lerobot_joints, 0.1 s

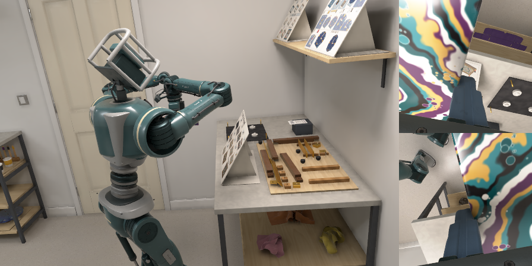R joints 103 2 -82 99 -76 95 -39, 323 79 316, 0 0 -100, 66 75 0, 0. L joints 108 64 -95 104 -80 78 0, 491 273 316, 27 -22 -94, 65 76 1, 0. Torso joints 463. Base. Camera -486 -1145 770, 57 75 -33, 77 -63 -11
{"right_j1.pos": 102.9, "right_j2.pos": 1.7, "right_j3.pos": -82.5, "right_j4.pos": 99.4, "right_j5.pos": -75.9, "right_j6.pos": 95.4, "right_j7.pos": -39.5, "right_grip.pos": 0, "left_j1.pos": 107.5, "left_j2.pos": 63.9, "left_j3.pos": -95.1, "left_j4.pos": 104.1, "left_j5.pos": -80.2, "left_j6.pos": 78.1, "left_j7.pos": -0.3, "left_grip.pos": 0, "t1.pos": 463.2, "forward.pos": 0.0, "left.pos": 0.0, "turn_left.pos": 0.0}

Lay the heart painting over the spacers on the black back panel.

{"right_j1.pos": 103.0, "right_j2.pos": 2.0, "right_j3.pos": -82.4, "right_j4.pos": 99.8, "right_j5.pos": -75.9, "right_j6.pos": 95.3, "right_j7.pos": -39.4, "right_grip.pos": 1, "left_j1.pos": 107.6, "left_j2.pos": 63.8, "left_j3.pos": -95.0, "left_j4.pos": 104.3, "left_j5.pos": -80.1, "left_j6.pos": 78.2, "left_j7.pos": 0.0, "left_grip.pos": 0, "t1.pos": 463.2, "forward.pos": 0.7, "left.pos": 1.2, "turn_left.pos": 0.0}
